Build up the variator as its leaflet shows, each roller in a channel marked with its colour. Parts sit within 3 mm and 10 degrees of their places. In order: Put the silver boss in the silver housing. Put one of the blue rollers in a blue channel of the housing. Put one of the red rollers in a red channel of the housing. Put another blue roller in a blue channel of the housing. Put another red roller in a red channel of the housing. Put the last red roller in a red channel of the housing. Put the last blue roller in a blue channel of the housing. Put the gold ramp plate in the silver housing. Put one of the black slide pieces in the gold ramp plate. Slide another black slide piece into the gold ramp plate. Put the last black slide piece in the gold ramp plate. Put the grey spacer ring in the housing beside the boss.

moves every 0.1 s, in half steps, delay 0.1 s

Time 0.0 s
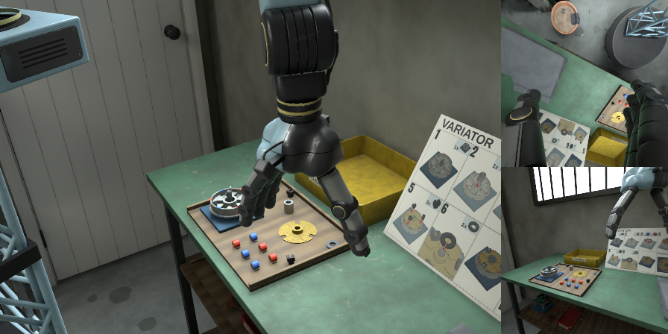C528 R512614414500600500421500561152t500408676i530590678m500590678r470590678e491455485

hold
Ri500503499r500503499
Ri500513494r500513494
Ri500520490r500520490
Ri500528483r500528483
Ri500521485r500521485
Ri500511491r500511491
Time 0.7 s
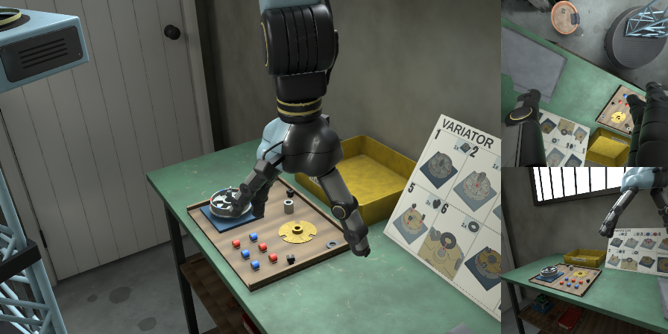C528 R512614414500600500421500561152t500407676i530611668m500590678r470611668e491455485

Ri500505496r500505496
hold
Ri500507494r500507494
Rt500504500m500497500
R500500503t500507500i500503497m500493500r500503497
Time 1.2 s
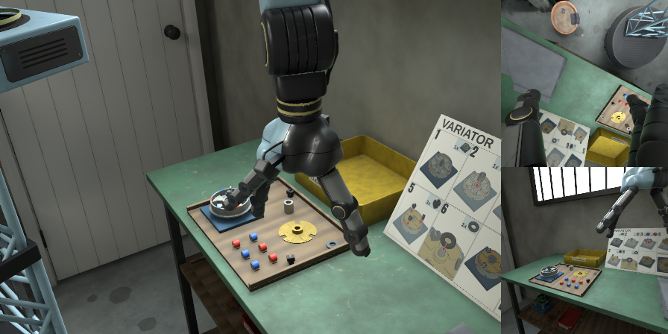C528 R511614414500600500421500561152t500408676i530623659m500590678r470623659e491455485

Rt500510500m500490500
Rt500510499m500490499
Rt500510499m500490499
Rt500508500m500490500
Rt500506500m500490500
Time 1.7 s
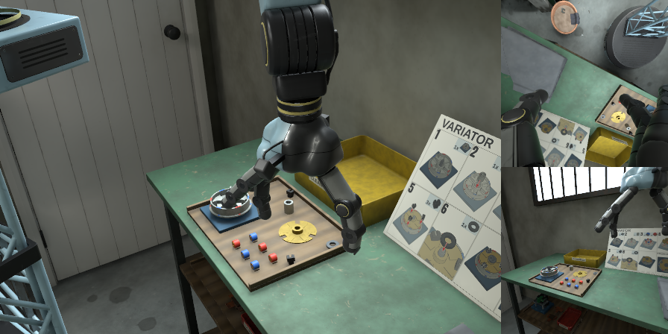C528 R512614415500600500421500561129t500422676i530625657m500574678r470625657e491455485

Rt500506500m500489500
Rt500507500m500489500
Rt500508500m500489500
R504500504t500508499m500489500
R510502510500500497500t500508500m500489500
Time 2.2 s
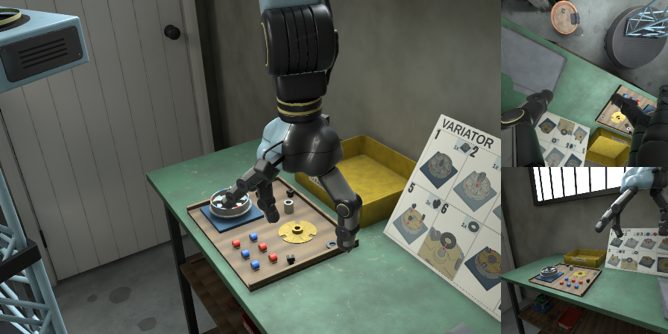C528 R512614415500600500421500561103t500432676i530625657m500558678r470625657e491455485

R515504516499498493500t500508499m500488497
R521504519499498493500t500509500m500488492
R527504524497498491500t500510500m500489488
R531504532499498490500t500510500m500490485
R533504537499500487500t500509500m500490490
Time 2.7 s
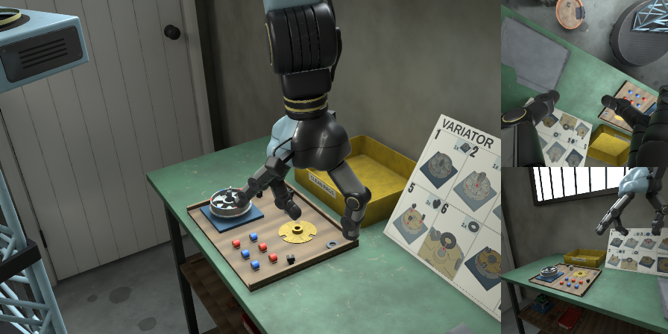C528 R517615420506600498420506560072t500444676i530625657m500538668r470625657e490454486

R538504541499500487500t500510495m500490495
R539504546496500487500t500511490m500490499
R539504551496498487500t500511485m500494499
R537502556496500487500t500510486m500496500e489486514
R536500557496500487500t500509491m500498500e486482511
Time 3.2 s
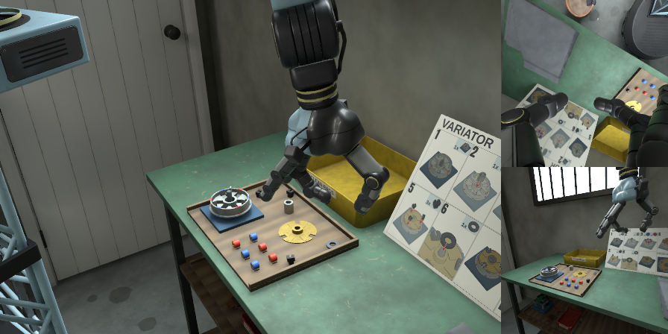C528 R528617432517598496421516559041t500461664i530625657m500525660r470625657e488452490

R532500561496502487500t500508496e484482515
R527500565496502487500t500506500e484484518
R523498570496502490500t500506501e484484521
R516496571496504493500t500503501m500499500e483482520
R509496572496504496500t500504499i500498502m500496498r500498502e481482521
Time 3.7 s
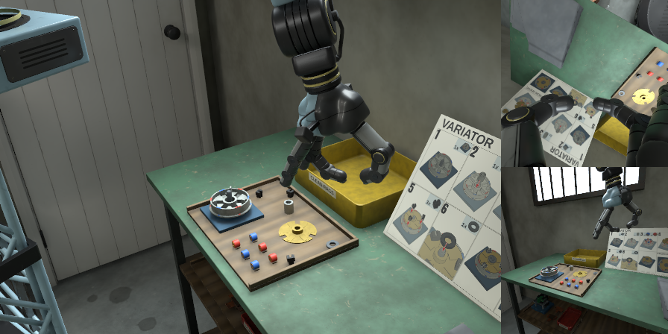C528 R536616449527596492425527560029t500471658i530625657m500524660r470625657e484448495

R503496572496506496500t500502500i500501500m500500499r500501500e483482520
R498494572496506499500m500501500e483482517
R493492571499506501500e480482514
R491492571500504503500e481482510
R485492571500504503500e483480503
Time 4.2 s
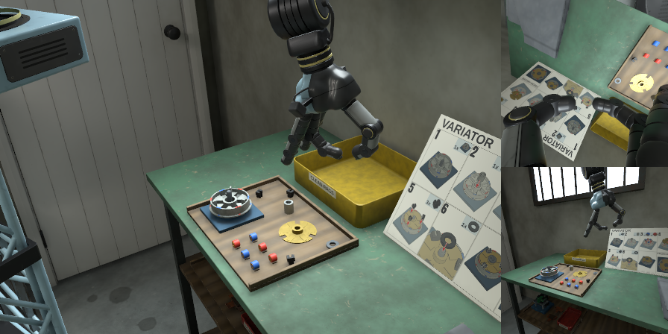C528 R536615469528595488428530563026t500474658i530625657m500523660r470625657e479443500

R482490570501506504500
R474492576503506509500
R471490576503504509500
R469490572504504510500e484484501
R467490569506504511500e486484500
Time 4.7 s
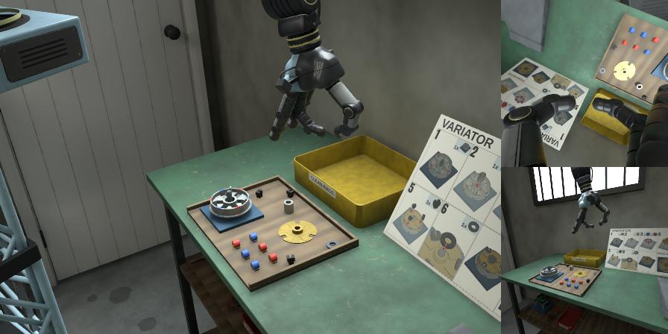C528 R529613488523597488430525567026t500474658i530624657m500523660r470624657e474438502

R462488570505502514500e487484496
R461488569507502513500e487484496
R461488566507502513500e489486494
R462488562507500513500e490488496
R464488558506500511500e490488496
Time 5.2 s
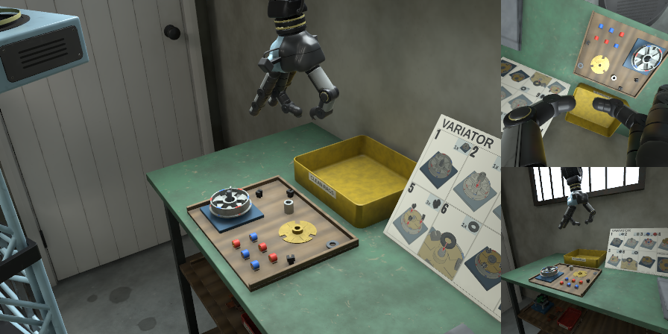C528 R519610506512599492429514570026t500474658i530624657m500523660r470624657e470434503

R465490553507500510500e493490496
R468490548507500510500e493492496
R471490542507500510500e494492494
R474490536506500509500e494494494
R480492531504498507500e496494496
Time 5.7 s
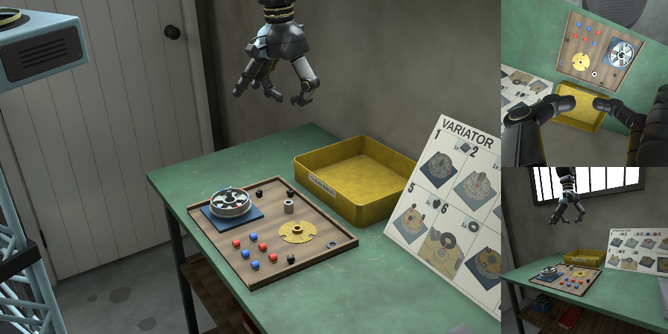C528 R510607519504600498429504570026t500474658i530624657m500523660r470624657e467431504

R486494522503498506500e499496496
R491496514504500504500e500498497
R494498506e500498497
Re501500496
hold
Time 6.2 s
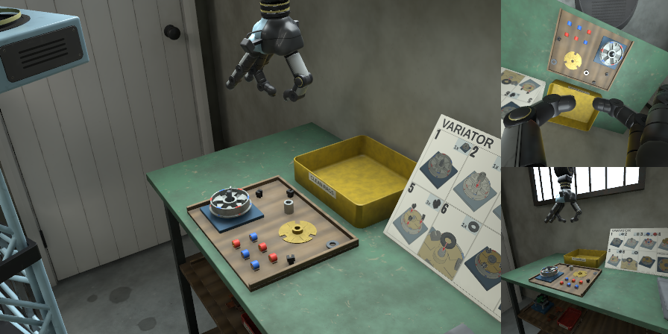C528 R507606524500600500428500570026t500474658i530624657m500523660r470624657e466430504

hold
hold
R500498500
Re494502497
Re490504496
Re489506494
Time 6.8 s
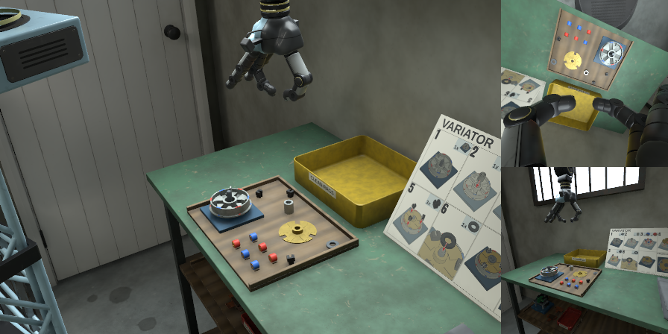C528 R507606524500600500428500570026t500474658i530624657m500523660r470624657e466430503

Re486506494
Re485508493
Re480510491
Re479510490
Re476512490
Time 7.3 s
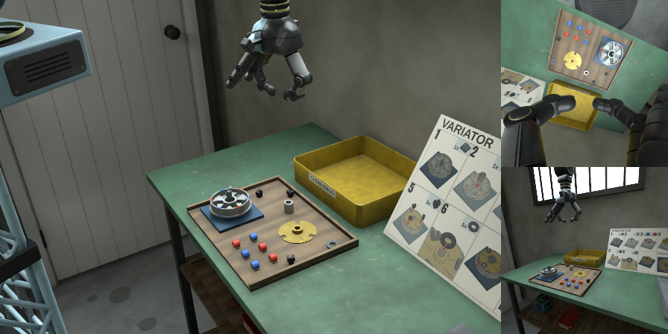C528 R507606524500600500428500570026t500474658i530624657m500523660r470624657e462432501

R500498500e475514488
Re473516487
Re473518487
Re472518488
Re472520488
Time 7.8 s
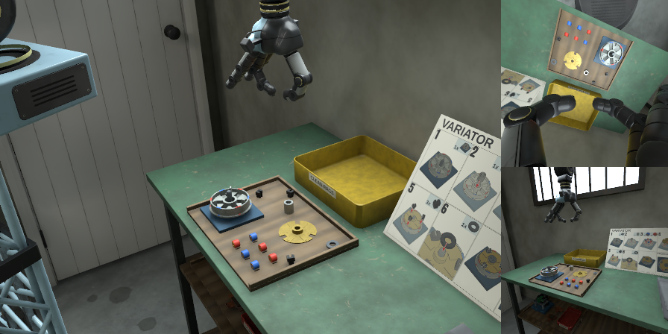C528 R507605524500600500428500570026t500474658i530624657m500523660r470624657e455436498

Re472520488
R500500500e473522487
Re473522487
Re475522488
Re475522488
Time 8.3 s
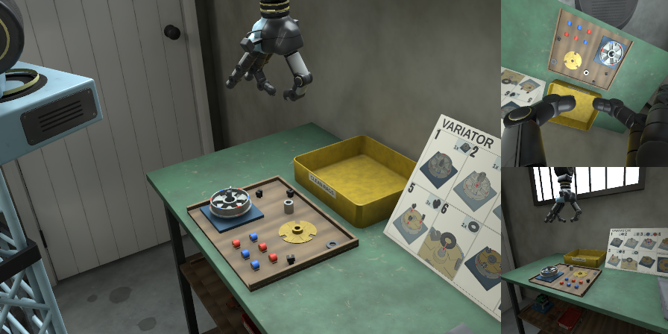C528 R507605524500600500428500570026t500474658i530624657m500523660r470624657e447441495

R500502500e475524488
Re473526490
Re473526490
Re473526490
Re476524490
